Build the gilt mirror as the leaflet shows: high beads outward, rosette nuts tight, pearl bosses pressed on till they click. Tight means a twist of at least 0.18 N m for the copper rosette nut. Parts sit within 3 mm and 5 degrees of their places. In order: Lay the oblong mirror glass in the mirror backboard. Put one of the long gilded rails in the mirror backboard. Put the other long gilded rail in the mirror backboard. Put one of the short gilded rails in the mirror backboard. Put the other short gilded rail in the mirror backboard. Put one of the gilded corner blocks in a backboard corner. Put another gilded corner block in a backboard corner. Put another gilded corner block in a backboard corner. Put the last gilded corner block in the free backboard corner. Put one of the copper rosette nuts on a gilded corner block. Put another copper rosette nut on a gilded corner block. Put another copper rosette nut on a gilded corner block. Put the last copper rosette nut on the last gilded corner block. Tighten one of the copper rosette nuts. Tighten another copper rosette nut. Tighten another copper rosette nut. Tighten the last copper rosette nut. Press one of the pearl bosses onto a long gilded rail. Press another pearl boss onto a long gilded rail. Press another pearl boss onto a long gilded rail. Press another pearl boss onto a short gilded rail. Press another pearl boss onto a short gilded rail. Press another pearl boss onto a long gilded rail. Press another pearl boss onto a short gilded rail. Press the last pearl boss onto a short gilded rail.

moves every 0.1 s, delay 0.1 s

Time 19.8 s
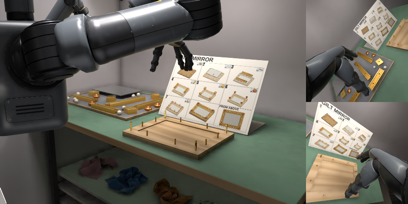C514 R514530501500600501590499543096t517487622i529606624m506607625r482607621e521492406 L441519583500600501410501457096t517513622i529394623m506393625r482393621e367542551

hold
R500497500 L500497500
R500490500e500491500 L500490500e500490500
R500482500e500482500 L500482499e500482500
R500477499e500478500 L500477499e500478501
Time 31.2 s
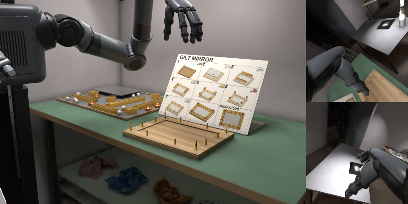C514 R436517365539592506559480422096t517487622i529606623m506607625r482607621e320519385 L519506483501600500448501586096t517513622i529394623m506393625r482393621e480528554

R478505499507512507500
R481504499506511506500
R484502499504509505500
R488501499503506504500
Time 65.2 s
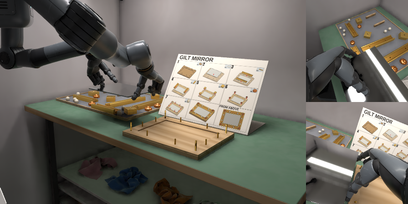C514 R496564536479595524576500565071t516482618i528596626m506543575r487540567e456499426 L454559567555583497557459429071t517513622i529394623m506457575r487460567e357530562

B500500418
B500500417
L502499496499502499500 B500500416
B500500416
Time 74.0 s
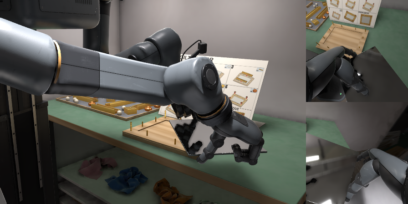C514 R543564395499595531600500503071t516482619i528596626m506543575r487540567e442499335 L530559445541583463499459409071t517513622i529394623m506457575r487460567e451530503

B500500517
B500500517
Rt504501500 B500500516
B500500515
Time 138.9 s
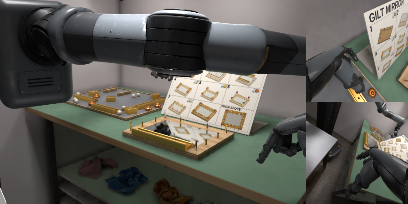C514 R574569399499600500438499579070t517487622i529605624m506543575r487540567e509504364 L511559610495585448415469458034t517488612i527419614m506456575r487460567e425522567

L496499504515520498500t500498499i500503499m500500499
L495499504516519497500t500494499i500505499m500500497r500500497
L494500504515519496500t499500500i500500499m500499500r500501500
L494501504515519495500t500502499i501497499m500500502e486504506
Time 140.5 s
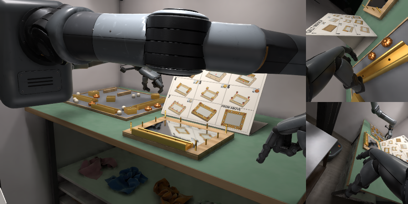C514 R574569399499600500438499579070t517487622i529605624m506543575r487540567e509504364 L502579620523594527415505553033t517488610i527420612m506456575r487460567e403535568

L500514500
hold
hold
hold
L500504499
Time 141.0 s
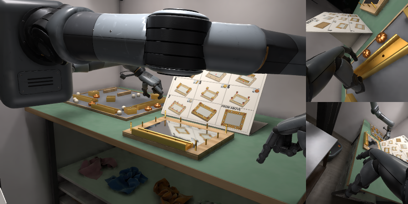C514 R574569399499600500438499579070t517487622i529605624m506543575r487540567e509504364 L502585620523594527416506553033t517488610i527420612m506456575r487460567e404538567

L500508499
L500512500
L500514500
L500512500
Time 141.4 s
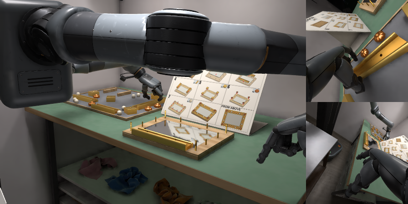C514 R574569399499600500438499579070t517487622i529605624m506543575r487540567e509504364 L502588620523594527416505553033t517488610i527420612m506456575r487460567e405539566

L500510500
L500506499
L500504500
hold
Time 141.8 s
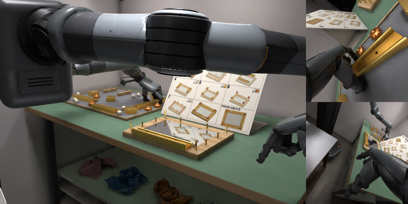C514 R574569399499600500438499579070t517487622i529605624m506543575r487540567e509504364 L502592620523593527416505553033t517488610i527420612m506456575r487460567e406540565

Lt501500501
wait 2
Lt501495498i500505497
hold
Li500505498
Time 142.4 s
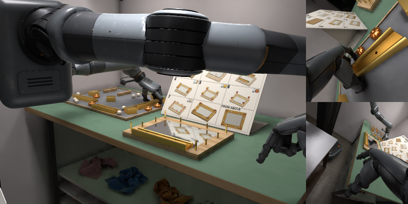C514 R574569399500600500438499579070t517487622i529605624m506543575r487540567e509504364 L502592620523593527416505553032t517487609i527421611m506456575r487460567e406540565

Lt500502501i499505500
L500501499t501496499i500503499
Lt501489498i499508497m500500497r500500497
L499495500t502482496i499513495
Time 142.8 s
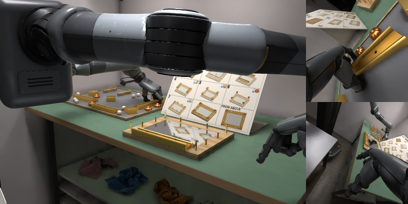C514 R574569399499600500438499579070t517487622i529605624m506543575r487540567e509504364 L502593620523594527416505553026t517484608i526427609m506456575r487460567e406540565

L499482501t501485497m500500497r500500497
L498469498500498500500t502485496i499514495m500500497r500500497
L496459490500496500500t502486497i499513496m500500497r500500497
L491461480500491500500m500500497r500500497e465497505
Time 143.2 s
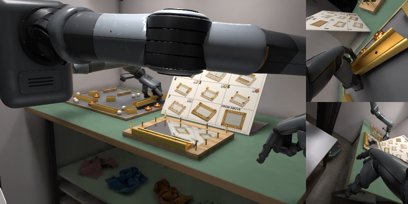C514 R574569399499600500438499579070t517487622i529605624m506543575r487540567e509504364 L502586620523594527415505552024t516481608i526426608m506456571r487460563e403539567

L486472466500485500500t502488497i499512496m500500497r500500497
L484485455499481500500m500500497
L487493451499479500500t503489497i499511496m500500497r500499498
L492498449499477500500m500500497r500499498e479521484
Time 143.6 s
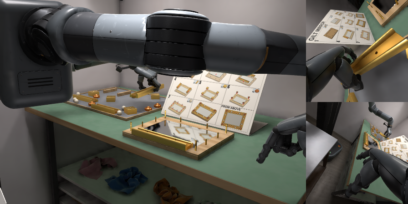C514 R574569399499600500438499579070t517487622i529605624m506543575r487540567e509504364 L497573606517593531406506534023t516481608i526426609m506456567r487460559e386540567

L497499448499475500500i499510497e493527480
L503499448499474500500t502490498m500499498r500499499e508528479
L509500450500474500500e522527480
L515500451500474500500r500499499e535526480
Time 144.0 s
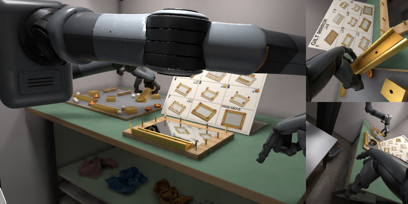C514 R574569399499600500438499579070t517487622i529605624m506543575r487540567e509504364 L495573583506594534400507498024t517481608i526426609m506456564r487458557e381550559

L521500452500474501500
L527500454500475501500i499509497
L532500456500476501500
L536500458500477501500t501491497
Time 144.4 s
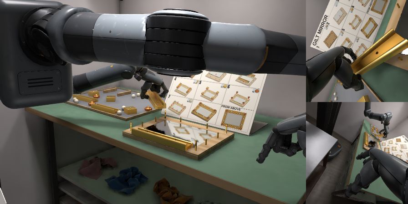C514 R574569399500600500438499579070t517487622i529605624m506543575r487540567e509504364 L502573562493594534409508459024t517481608i526426609m506455563r486458556e400560549

L538500461500478500500
L540500463500479500500
L541501465500481501500
L540506468500483500500
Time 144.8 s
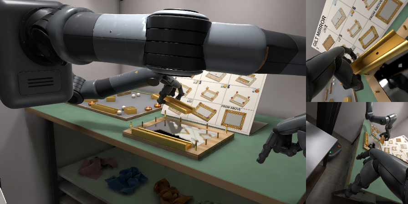C514 R574569399500600500438500579070t517487622i529605624m506543575r487540567e509504364 L519573545482594529429508430024t516481608i526426609m506455563r486457556e427559535

L538512471500485500500e543475468
L529518478500489500500e531477479
L514522490500495499500e513489492
L503519499e500501499
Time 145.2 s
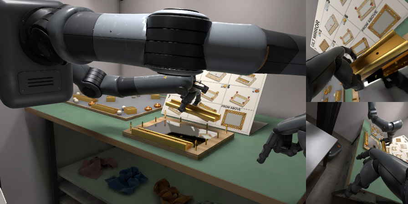C514 R574569399500600500438499579070t517487622i529605624m506543575r487540567e509504364 L535577532475594525447508416024t516481608i526426609m506455563r486457556e447548522

L499509501e498503501
hold
hold
hold
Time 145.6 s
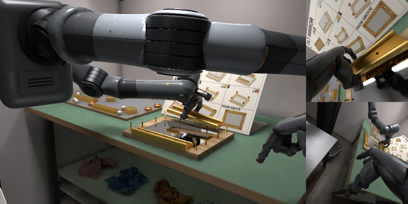C514 R574569399500600500438499579070t517487622i529605624m506543575r487540567e509504364 L535582532476594524448509415024t516481608i526426609m506455563r486457556e447549521

Lt503491498
hold
L499500501
hold
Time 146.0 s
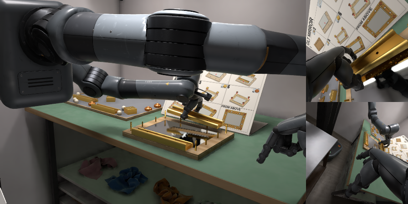C514 R574569399499600500438499579070t517487622i529605624m506543575r487540567e509504364 L535583532476594524448508415024t517481608i526426609m506455563r486457556e447549521

L500500500
hold
hold
hold
L500500501499499498500
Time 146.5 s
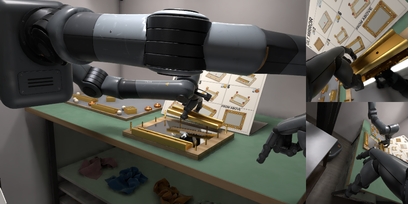C514 R574569399499600500438499579070t517487622i529605624m506543575r487540567e509504364 L535583532476594524448508415024t517481608i526427609m506455563r486457556e447549521

L500500502498499496500
L500500502498499495500
L500501502498500496500
L500502501498500497500
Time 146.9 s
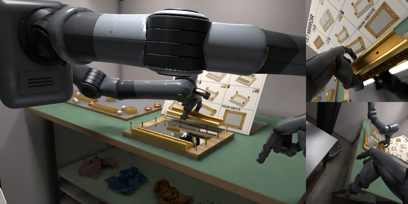C514 R574569399499600500438499579070t517487622i529605624m506543575r487540567e509504364 L536583533481596522449509414024t517481608i526427609m506455563r486457556e445550522

L500503500499500499500
L500503499
L500503499
L500503500
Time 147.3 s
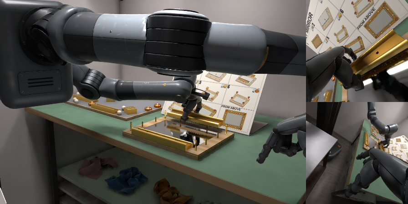C514 R574569399499600500438499579070t517487622i529605624m506543575r487540567e509504364 L536584533482596521449509415024t517481608i526427609m506455563r486457556e444551523

L500502500
L500503500
L500504500
L500500500
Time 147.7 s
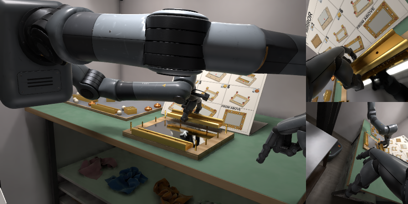C514 R574569399500600500438499579070t517487622i529605624m506543575r487540567e509504364 L536585532482596521449509414024t517481608i526427609m506455563r486457556e444551522

hold
hold
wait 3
L500500501500499500500
L500501501
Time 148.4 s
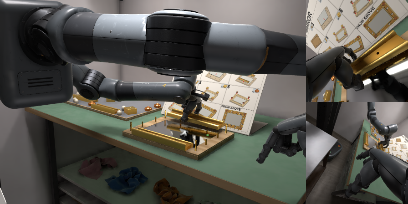C514 R574569399499600500438499579070t517487622i529605624m506543575r487540567e509504364 L536585533482596521449509414024t517481608i526427609m506455563r486457556e444551522

L500502502500500500500
L499501502500502500500
hold
L499501501
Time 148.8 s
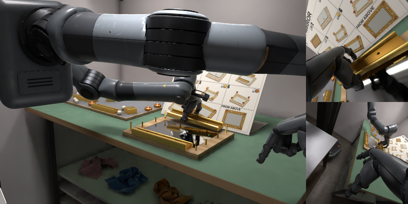C514 R574569399499600500438499579070t517487622i529605624m506543575r487540567e509504364 L536585533482596521448509415024t517482608i526427609m506455563r486457556e444551523

L499500499500498500500
L499500499500497500500
L500500499
L501499499
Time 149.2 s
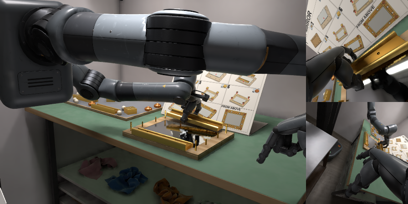C514 R574569399499600500438499579070t517487622i529605624m506543575r487540567e509504364 L535586533482596521450509414024t517482608i526427609m506455563r486457556e444551522

L502499499500501500500
L502499500500503500500
hold
L501500501
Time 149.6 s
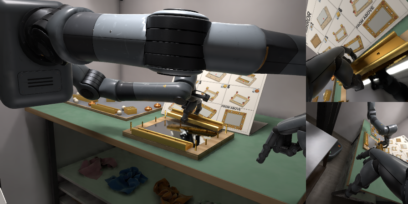C514 R574569399499600500438499579070t517487622i529605624m506543575r487540567e509504364 L536586532482596521448509415024t517482608i526427609m506455563r486457556e444551522

L501500501500499500500
L500500501
hold
hold
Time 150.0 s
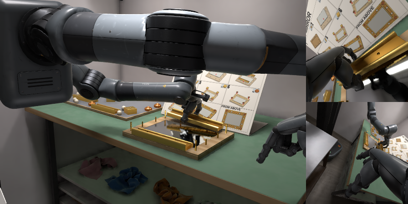C514 R574569399499600500438499579070t517487622i529605624m506543575r487540567e509504364 L536586533482596521449509415024t517482608i526427609m506455563r486457556e444551522

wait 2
L500501501
L500503500
L500505500
L500505500
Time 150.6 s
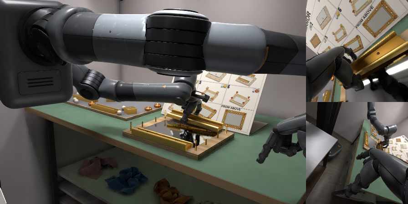C514 R574569399499600500438499579070t517487622i529605624m506543575r487540567e509504364 L536586533482596521449509415024t517482608i526427609m506455563r486457556e444551522

L500505500
L500505500
L500504500
L500503500
